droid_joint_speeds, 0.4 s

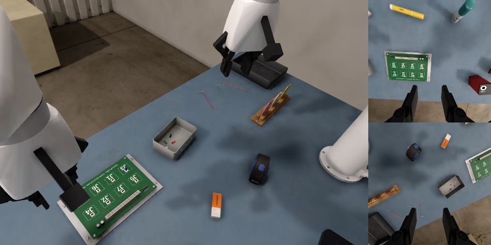R joints 39 -20 -13 131 -2 67 -119, 403 -161 268, 1 6 -100, 55 84 6, 48. L joints 98 -44 -75 125 -44 75 -140, 482 274 203, -1 0 -100, 4 100 0, 44. Camera 224 317 572, 37 -58 -72, -79 -61 9

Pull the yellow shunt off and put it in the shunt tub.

[-0.37, 0.05, -0.15, 0.31, 0.14, -0.43, 0.85, 0.86, 0.83, -0.05, -0.89, -0.17, -0.30, -0.43, 0.07, 0.86]
